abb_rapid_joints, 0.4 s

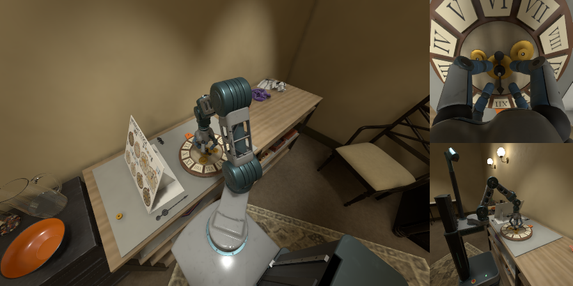R joints 59 -46 18 121 0 42 -56, 470 -214 896, 0 0 -100, 72 69 1, 54, tips 0 -37 157, 36 0 157, 0 36 157, -36 0 157. Torso joints 591. Base. Head -41 48. Camera 0 111 1567, 51 -43 -74, -65 -76 0
MoveAbsJ [58.6,-45.8,17.5,120.7,-0.3,41.5,-56.3], vmax, fine, tool0;
g_MoveTo 54.0;
Set_thumb [0.0,-36.5,156.9];
Set_index [36.1,0.0,157.3];
Set_middle [0.0,36.5,157.1];
Set_ring [-36.4,0.0,157.1];
Set_torso [590.8];
Set_base [0.0,0.0,0.0];
Set_head [-40.6,48.0];

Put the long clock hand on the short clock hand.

MoveAbsJ [54.7,-50.6,7.8,117.0,-1.4,53.4,-46.3], vmax, fine, tool0;
g_MoveTo 55.3;
Set_thumb [0.0,-36.9,156.9];
Set_index [37.0,0.0,157.2];
Set_middle [0.0,37.4,157.1];
Set_ring [-37.3,0.0,157.0];
Set_torso [589.7];
